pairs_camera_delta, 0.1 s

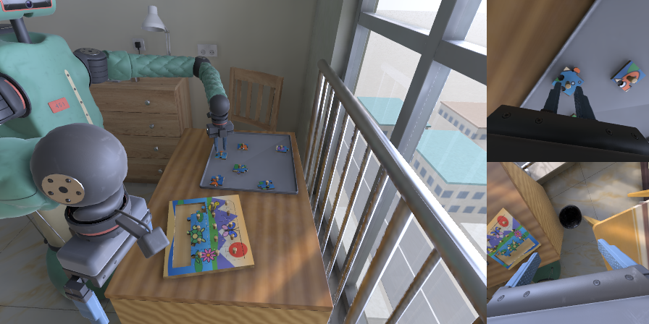R -176 174 407, -2 82 57, -26 54 -80, 110. L -104 -65 1242, -2 82 57, 93 -19 31, 26. Base. Camera 702, 2 -83 -56

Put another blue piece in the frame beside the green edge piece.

R: position x=+0 y=+0 z=+0 rotation rx=-0.1 ry=+0.0 rz=+0.0 | L: position x=+0 y=+5 z=+3 | base forward=+0 left=+0 turn_left=+0.0
